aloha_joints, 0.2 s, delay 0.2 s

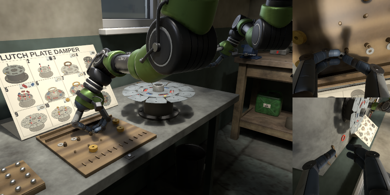R joints 55 5 96 24 -93 -121, 430 -447 158, 50 70 -52, -2 61 79, 26, tips 0 -23 146, 12 21 147, -12 21 147. L joints -15 6 77 -41 -81 -90, 501 184 1, 0 0 -100, 35 94 0, 4, tips 0 11 129, 12 -11 131, -12 -9 131. Torso joints 795. Base. Camera -85 558 347, 64 -70 -32, -74 -67 -1
[-0.254, 0.096, 1.348, -0.708, -1.409, -1.567, 0.03, 0.000, 0.011, 0.129, 0.012, -0.011, 0.131, -0.012, -0.009, 0.131, 0.961, 0.081, 1.677, 0.419, -1.631, -2.110, 0.21, 0.000, -0.023, 0.146, 0.012, 0.021, 0.147, -0.012, 0.021, 0.147, 0.795, 0.000, 0.000, 0.000]

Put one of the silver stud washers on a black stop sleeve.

[-0.317, 0.093, 1.479, -0.700, -1.536, -1.615, 0.00, 0.000, 0.008, 0.128, 0.012, -0.007, 0.129, -0.012, -0.006, 0.129, 0.961, 0.081, 1.677, 0.419, -1.631, -2.111, 0.21, 0.000, -0.023, 0.146, 0.012, 0.021, 0.147, -0.012, 0.020, 0.146, 0.795, 0.000, 0.000, 0.000]
